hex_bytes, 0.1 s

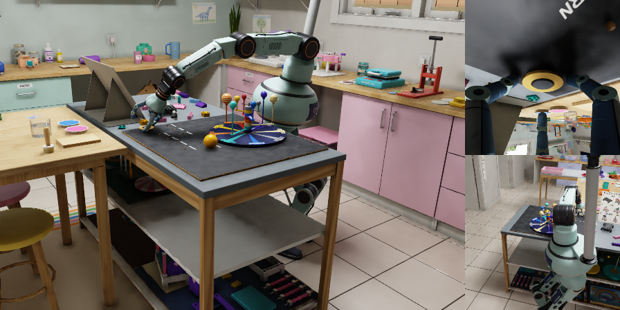R -371 533 1868, -55 83 11, -58 -27 -77, 87, tips 0 -52 147, 44 26 147, -45 26 147. Base. Camera 1331, 1 34 94, 100 -2 0

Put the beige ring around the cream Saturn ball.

8067FB809800800800624800800800800800800800800800800800800
